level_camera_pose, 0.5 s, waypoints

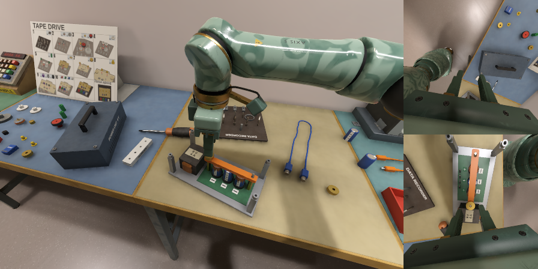R 20 300 285, 0 100 -1, -20 -1 -98, 36. L -361 131 236, 0 100 0, 0 0 100, 36. Base. Head 0 43. Camera 1254, 0 68 73, 100 0 0
R505575321500600499480499402036 L410533309500600500500500600036 B500500500 E500500

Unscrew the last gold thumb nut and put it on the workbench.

R505577321499600500478500402036
